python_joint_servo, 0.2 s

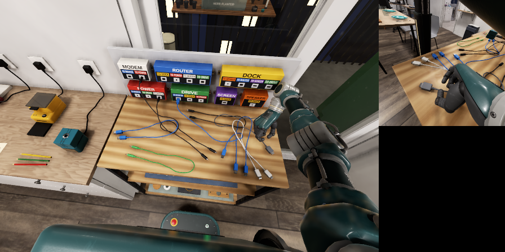R joints 57 26 -51 25 76 -116 -115, 485 -310 30, -43 -21 -88, -49 87 3, 8, tips 18 31 106, 18 63 108, 6 43 74, -10 40 66, -22 39 60. Torso joints 756. Base. Head 6 57. Camera 124 3 664, 53 6 -84, 10 -100 0
arm.servo_j([0.998, 0.456, -0.887, 0.435, 1.319, -2.024, -2.000])
arm.gripper.move(0.008)
arm.move_thumb(0.018, 0.031, 0.106)
arm.move_index(0.018, 0.063, 0.108)
arm.move_middle(0.006, 0.043, 0.074)
arm.move_ring(-0.010, 0.040, 0.066)
arm.move_little(-0.022, 0.039, 0.060)
torso.move(0.756)
base.move(0.000, 0.000, 0.000)
head.move(0.099, 1.000)

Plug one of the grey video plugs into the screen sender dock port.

arm.servo_j([1.013, 0.429, -0.898, 0.368, 1.305, -2.010, -2.040])
arm.move_thumb(0.018, 0.030, 0.106)
arm.move_middle(0.006, 0.043, 0.075)
arm.move_little(-0.021, 0.039, 0.059)
